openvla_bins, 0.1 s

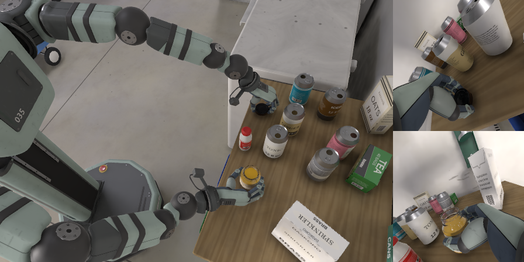R 148 122 710, 57 -56 60, 82 44 -38, 45, tips 13 11 104, 18 69 105, 3 70 105, -11 69 102. L 220 -71 860, 9 53 84, -99 -7 15, 37, tips 15 -12 105, 18 -61 105, 3 -62 106, -10 -55 100. Camera 729, -10 -54 -84

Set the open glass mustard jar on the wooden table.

128 129 129 128 128 128 96 128 128 128 128 128 128 128 128 128 128 128 128 128 129 129 128 128 128 68 127 128 128 128 128 128 128 128 128 128 127 129
